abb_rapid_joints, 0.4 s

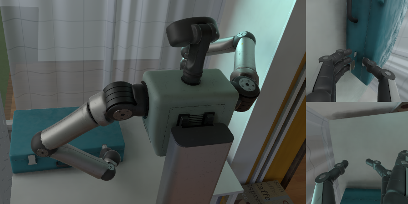R joints 105 31 -127 96 -67 1 -28, 565 -259 279, 8 -18 -98, -100 -1 -8, 43, tips 0 -31 145, 23 100 131, 0 30 147, -23 101 130. L joints 18 53 -109 118 74 -45 -142, 338 231 109, 73 1 -68, 68 1 73, 26, tips 0 23 145, 23 -21 147, 0 -21 147, -23 -22 147. Torso joints 920. Base. Camera -788 444 1320, 75 -29 -59, -26 -96 13
T_ROB_R: MoveAbsJ [104.9,31.2,-126.7,95.7,-67.2,0.7,-28.0], vmax, fine, tool0;
T_ROB_R: g_MoveTo 43.4;
T_ROB_R: Set_thumb [0.0,-31.2,144.8];
T_ROB_R: Set_index [23.0,100.3,131.3];
T_ROB_R: Set_middle [0.0,29.8,146.7];
T_ROB_R: Set_ring [-23.0,101.3,130.5];
T_ROB_L: MoveAbsJ [17.9,52.7,-108.7,117.7,74.4,-45.1,-142.3], vmax, fine, tool0;
T_ROB_L: g_MoveTo 26.3;
T_ROB_L: Set_thumb [0.0,22.8,144.7];
T_ROB_L: Set_index [23.0,-21.2,146.7];
T_ROB_L: Set_middle [0.0,-21.3,146.5];
T_ROB_L: Set_ring [-23.0,-21.8,146.5];
Set_torso [920.4];
Set_base [0.0,0.0,0.0];

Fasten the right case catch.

T_ROB_R: g_MoveTo 44.1;
T_ROB_R: Set_thumb [0.0,-32.0,144.8];
T_ROB_R: Set_index [23.0,103.1,128.9];
T_ROB_R: Set_middle [0.0,29.8,146.5];
T_ROB_R: Set_ring [-23.0,102.4,129.6];
T_ROB_L: MoveAbsJ [15.7,53.8,-104.6,119.7,73.0,-45.1,-144.1], vmax, fine, tool0;
T_ROB_L: g_MoveTo 26.5;
T_ROB_L: Set_thumb [0.0,23.2,144.8];
T_ROB_L: Set_index [23.0,-21.6,146.6];
T_ROB_L: Set_middle [0.0,-21.1,146.4];
T_ROB_L: Set_ring [-23.0,-21.5,146.1];
Set_base [-0.1,0.0,0.0];
